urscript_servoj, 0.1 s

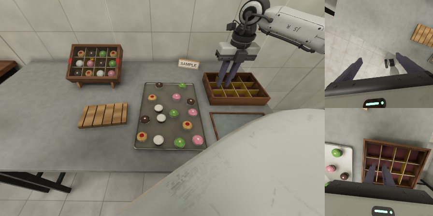R joints 120 89 -113 100 -88 97 45, 370 -514 50, 0 0 -100, -56 -83 0, 24. L joints 129 45 -113 85 -64 98 -144, 484 290 202, 0 0 -100, 0 -100 0, 128. Torso joints 284. Head -33 49. Camera 135 -43 410, 55 -36 -76, -55 -84 0
servoj([2.0878, 1.5555, -1.9688, 1.7480, -1.5443, 1.6886, 0.7808]) # right
rq_move(207) # right
servoj([2.2541, 0.7915, -1.9758, 1.4828, -1.1177, 1.7169, -2.5134]) # left
rq_move(0) # left
set_torso([0.284])
set_head([-0.5825, 0.8580])

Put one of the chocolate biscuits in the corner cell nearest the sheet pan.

servoj([2.1103, 1.5424, -1.9266, 1.7337, -1.5275, 1.7525, 0.7808]) # right
